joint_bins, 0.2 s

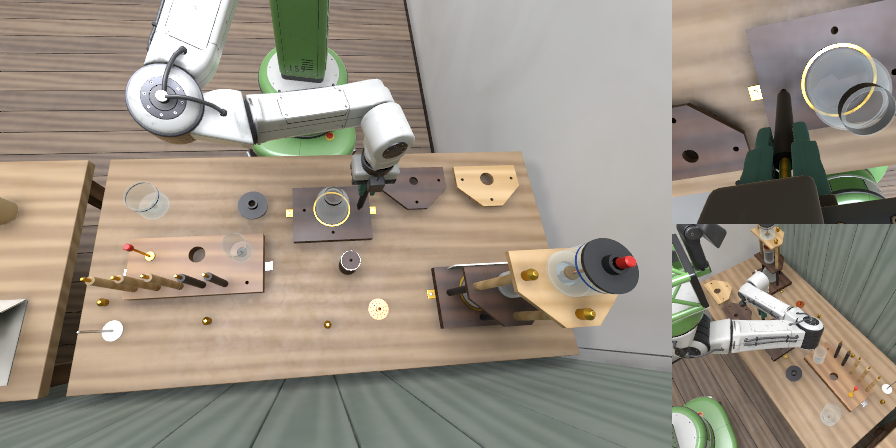R joints 21 74 -112 129 63 -84 104, 641 243 878, 0 0 -100, 13 -99 0, 17. Torso joints 472. Base. Camera 959 145 1541, -31 4 -95, -7 100 7

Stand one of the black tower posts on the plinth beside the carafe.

128 124 123 123 122 131 126 1 128 128 128 128
